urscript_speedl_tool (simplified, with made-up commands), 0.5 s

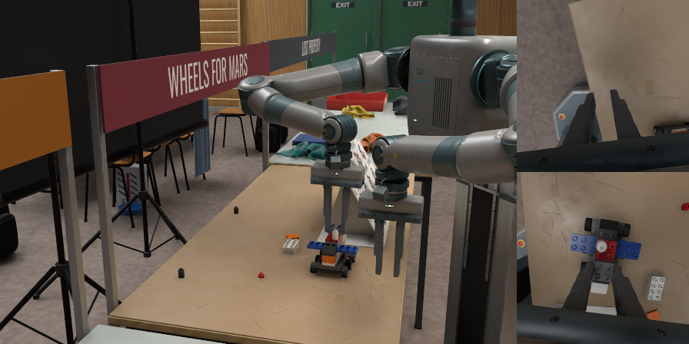R 196 519 1383, 0 100 0, -94 0 34, 30. L 275 522 1134, 0 100 0, -94 0 34, 26. Base. Camera 623, 0 26 97, 100 1 0

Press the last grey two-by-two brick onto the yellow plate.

right: speedl(in_tool([0.000, 0.000, 0.012, 0.00, 0.00, 0.00]), a=5)
right: rq_move(214)
left: speedl(in_tool([0.000, -0.001, 0.000, 0.00, 0.00, 0.00]), a=5)
left: rq_move(203)
set_base([0.000, 0.000, 0.000])
